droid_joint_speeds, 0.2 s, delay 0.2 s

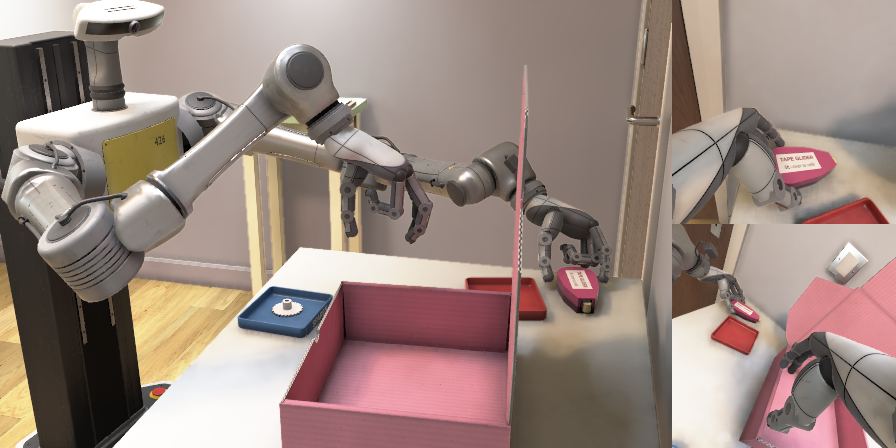R joints 75 54 -37 102 66 -95 43, 713 -224 167, 1 -2 -100, 98 18 0, 67, tips 12 10 134, 25 93 135, 6 92 135, -11 43 71. L joints 74 25 -49 55 50 -45 84, 937 44 26, 25 -70 -67, -93 -37 3, 46, tips 12 -8 134, 16 -93 136, 7 -47 81, -11 -44 71. Torso joints 466. Base. Camera 1103 -1160 551, -41 84 -35, 90 43 -3

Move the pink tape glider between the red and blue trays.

[0.00, 0.00, 0.00, 0.00, 0.00, 0.00, 0.00, 0.35, 0.000, 0.000, 0.000, 0.000, 0.000, 0.000, 0.000, 0.000, 0.000, 0.000, 0.000, 0.000, 0.00, 0.00, 0.00, 0.00, 0.00, 0.00, 0.00, 0.62, 0.001, -0.007, 0.000, 0.000, 0.017, 0.000, 0.000, 0.000, 0.000, 0.000, 0.000, 0.000, 0.000, 0.000, 0.000, 0.00]
